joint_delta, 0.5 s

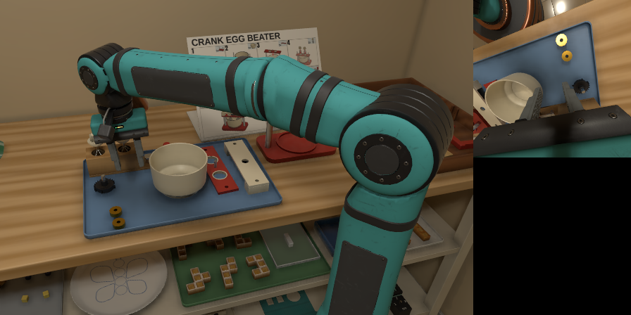R joints -44 -4 103 -4 84 44, 462 364 117, 0 -8 -100, 0 100 -8, 40. Camera -332 316 662, 80 -20 -57, -22 -97 3

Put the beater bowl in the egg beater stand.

R558497513497487443500
